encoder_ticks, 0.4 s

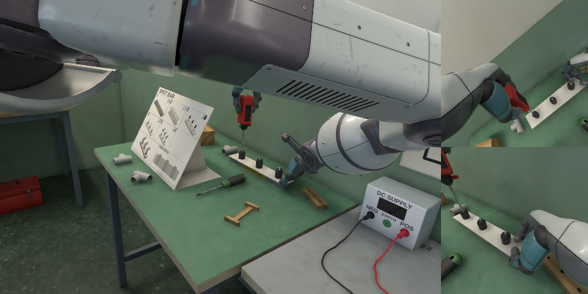R joints 90 53 -107 86 55 -15 75, 782 -245 20, 3 50 -87, 100 -8 -1, 5, tips 25 40 133, 26 77 135, 9 54 92. L joints 89 22 -71 77 58 -63 21, 869 -33 231, 2 1 -100, -85 53 -1, 37, tips 22 -29 153, 30 -85 154, 6 -86 155. Torso joints 523. Base. Camera -121 -499 496, 81 46 -37, 51 -86 4
3067,2645,832,3032,2673,1875,2900,5,25,40,133,26,77,135,9,54,92,3056,2303,1240,2927,2703,1336,2283,37,22,-29,153,30,-85,154,6,-86,155,523,0,0,2048

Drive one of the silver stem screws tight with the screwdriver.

3066,2643,832,3028,2673,1877,2899,6,24,39,134,26,77,135,9,55,92,3053,2301,1240,2921,2701,1339,2280,22,24,-48,148,29,-73,151,6,-78,152,523,0,0,2048
